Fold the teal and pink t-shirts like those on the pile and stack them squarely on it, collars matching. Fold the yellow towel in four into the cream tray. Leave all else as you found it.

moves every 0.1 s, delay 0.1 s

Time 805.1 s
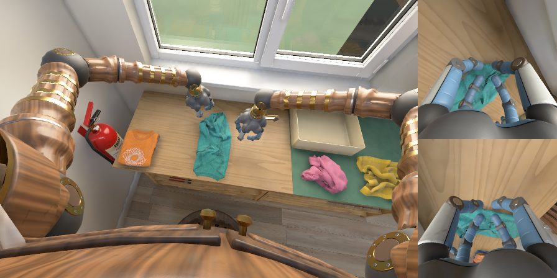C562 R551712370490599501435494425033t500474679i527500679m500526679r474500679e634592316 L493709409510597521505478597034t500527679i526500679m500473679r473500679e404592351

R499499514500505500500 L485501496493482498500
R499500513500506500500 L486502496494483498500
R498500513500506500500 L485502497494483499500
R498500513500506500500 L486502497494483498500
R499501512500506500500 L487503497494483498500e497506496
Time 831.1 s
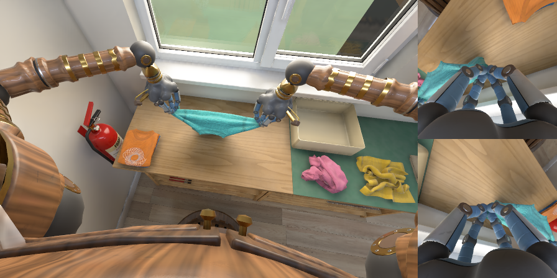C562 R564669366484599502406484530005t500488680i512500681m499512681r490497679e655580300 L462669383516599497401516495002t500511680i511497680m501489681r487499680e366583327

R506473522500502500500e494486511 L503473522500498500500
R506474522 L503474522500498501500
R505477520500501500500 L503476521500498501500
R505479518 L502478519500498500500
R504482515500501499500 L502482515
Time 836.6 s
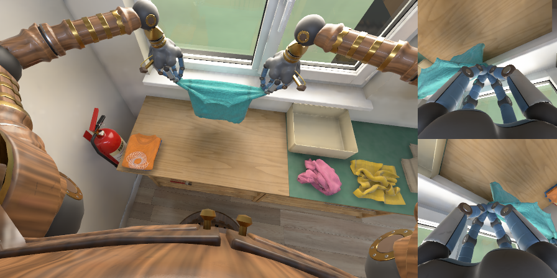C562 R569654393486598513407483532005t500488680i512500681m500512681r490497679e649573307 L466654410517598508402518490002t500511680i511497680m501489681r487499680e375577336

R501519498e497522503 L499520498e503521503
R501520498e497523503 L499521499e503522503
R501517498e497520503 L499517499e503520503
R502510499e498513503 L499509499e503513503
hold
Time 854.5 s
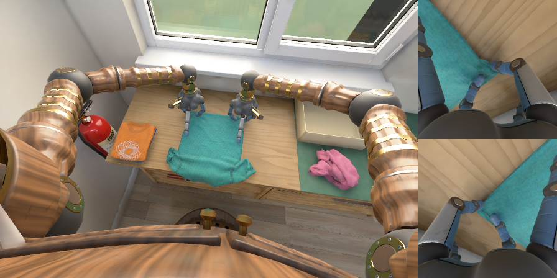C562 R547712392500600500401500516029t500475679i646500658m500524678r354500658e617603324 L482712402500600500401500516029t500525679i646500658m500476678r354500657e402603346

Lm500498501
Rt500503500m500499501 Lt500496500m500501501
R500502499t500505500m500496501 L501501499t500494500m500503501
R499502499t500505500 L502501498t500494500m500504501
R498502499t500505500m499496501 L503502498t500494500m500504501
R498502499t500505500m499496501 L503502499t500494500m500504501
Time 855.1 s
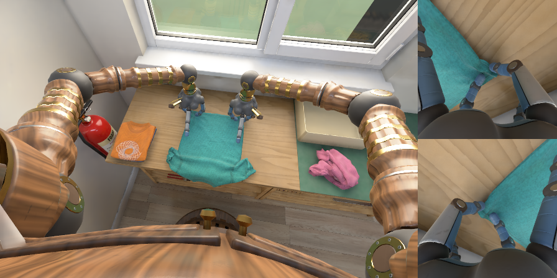C562 R547712393500600500401500516020t500480679i646500658m501520678r354500658e617603325 L482712402500600500401500516020t500519679i646500658m500480678r354500657e402603346

Rt500505500m500497501 L502501499t500494500m500504501
R499502499t500505500m500497501 L502502499t500494500m500504501
R498501499t500505500m500497501 L502502498t500494499m500504500
R498502498t500505500m500497501 L502502498t500494499m500504500
R498502499t500506500m500497501 L502502498t500494500m500504501
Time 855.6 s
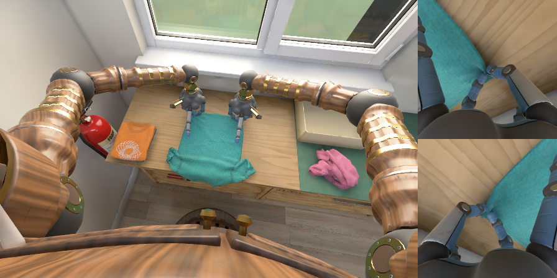C562 R546712393500600500401500516005t500487679i646500658m500512678r354500658e615603325 L483712402500600500401500516003t500510679i646500658m500488678r354500657e403604347

R497502499t500506500m500496501 L502502498t500496499m500499500
Rt500506499m500496500 L503502498t500487493i497500503m500515492r502500502
Rt500505497 Lt500477485i493500506m500529480r506500505
Rt500516491i496500503m500483490r503500503 Lt500471479i493500506m500538471r509500508
Rt500526484i493500506m500470479r507500506 L501502499i492500506r508500506
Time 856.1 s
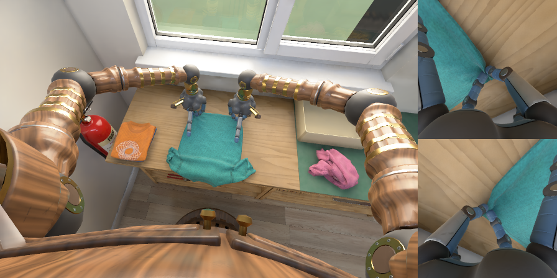C562 R545712393501600500401501516000t500489681i646500658m500509680r354500658e615603326 L484712402500600500401500516000t500508680i642500662m500489679r358500661e404604347

R499503498t500532478i492500506m500462469r507500506 Li492500506r508500506
Rt500532478i492500506r508500506 Li492500506r508500506
Ri492500506r508500506 Li492500505r508500505
Ri492500505m500462470r508500506 Li492500505r508500505
Ri492500505r508500505 Li493500504
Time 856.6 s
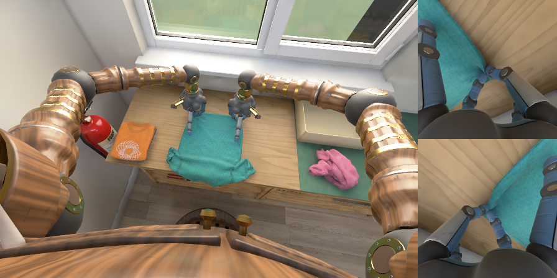C562 R545712393500600500401500516000t500490681i634500667m500509679r366500667e615603326 L484712402500600500401500516000t500508680i629500670m500489679r371500671e404604347

Ri492500505r508500505 Li493500504r506500503
Ri492500505r506500504 Li494500503
R499499499i491500505r507500504 L500498500i495500502r505500503
R500495499i492500504r504500502e498495503 L500493500i496500502r505500502
R501489501i494500503 L499488503i496500502
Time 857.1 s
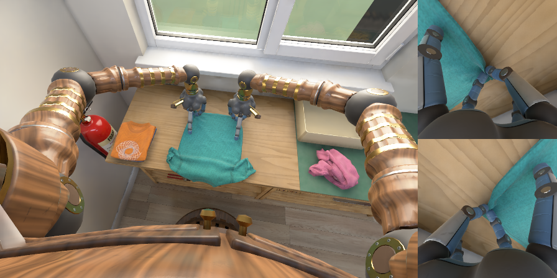C562 R545712393500600500401500516000t500490681i621500675m500509679r377500674e615602326 L484712402500600500401500516000t500508680i620500675m500489679r379500675e404603347

R502485504i496500502r502500501 L499485505i496500501
R503487507r503500501 L499487508r502500501
R504490511 L499491512i499500500r502500501e507495505
R504494514r503500501 L499494516e511495507
R504498515r503500501 L501497518e513497506
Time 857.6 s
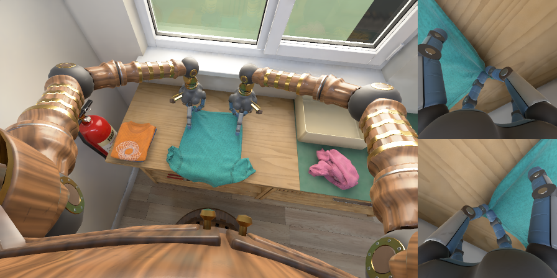C562 R546706397500600500401500516000t500490681i616500677m500509679r381500676e614599328 L484706407500600500401500516000t500508680i615500677m500489679r384500677e405599349

R504502514r503500501 L502502516
R503506512 L502506513501500500500
R502507509501500500500 L502506509
R501506505 L501505506
L501503502
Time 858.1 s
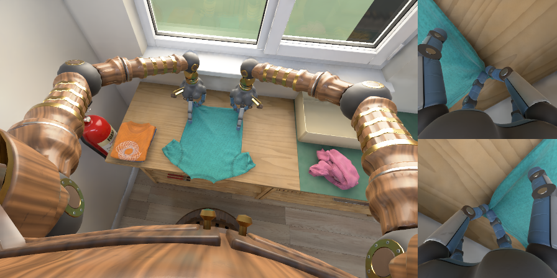C562 R547708404500600499401500516000t500490681i616500677m500509679r384500677e610600328 L484708414500600500401500516000t500508680i615500677m500489679r384500677e410600350

R501500500
hold
hold
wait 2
L500500499t500475482i503500499m500534475r497500499
L499502498t500493492i513500493m500515488r486500492
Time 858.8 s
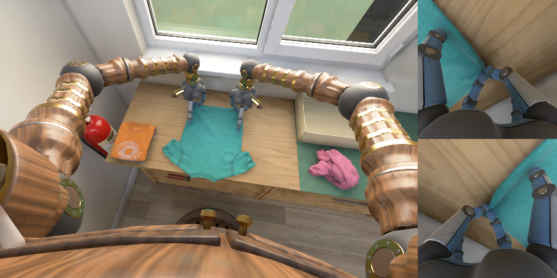C562 R548709405500600500401500516000t500490681i616500677m500509679r384500677e609600329 L484709415500600500401500516000t500508680i615500677m500489679r384500677e411601350

L499502497t500511497i526500484m500492498r476500485
L500502498t500518501i521500487m500482501r477500484
L500501498t500520501i514500490m500479503r483500488
Lt500511501i508500493m500487502r492500494
L499499498t500503500m500496501r497500497
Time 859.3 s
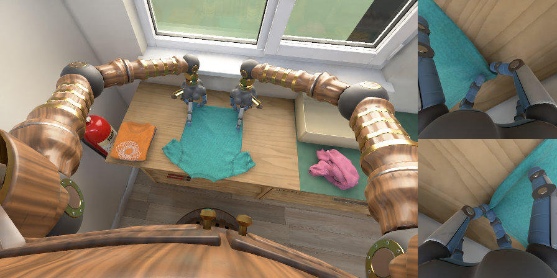C562 R548709405500600500401500516000t500490681i616500677m500509679r384500677e609600329 L484710415500600500401500516035t500527679i641500661m500473678r355500659e410602350

L499499498
L499499497t500499500r497500497
hold
L499499498r495500496
L499497498r495500496
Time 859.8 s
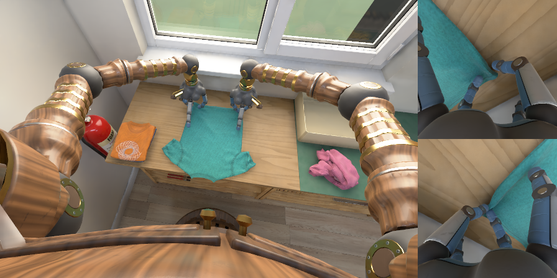C562 R548709405500600500401500516000t500490681i616500677m500509679r384500677e609600329 L484710414500600500401500516037t500528679i646500657m500472679r357500660e410602349

L499489497r498500498
L498481495e496490503
L497478492r499500499
L498478487
L501482478
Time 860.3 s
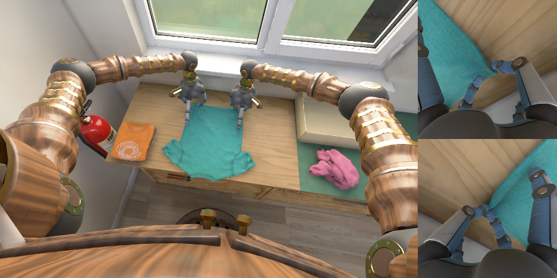C562 R547709405500600500401500516000t500490681i616500677m500509679r384500677e609600329 L482703412500600501401500516037t500528679i646500657m500472679r356500660e405598349

L502485469
L504488460e487496495
L506489454e487495495
L508491451e489500494
L510494449e492504494
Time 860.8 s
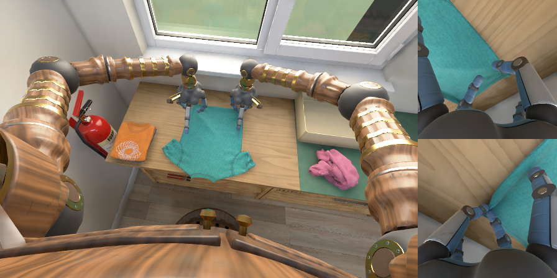C562 R548709405500600500401500516000t500490681i616500677m500509679r384500677e609600329 L484696394500600501401500516037t500528679i646500657m500472679r355500659e396594346

L511496450e496505496
L512497453e499506497
L514499457e503508499
L516500459e507509501
L519499458e511510502
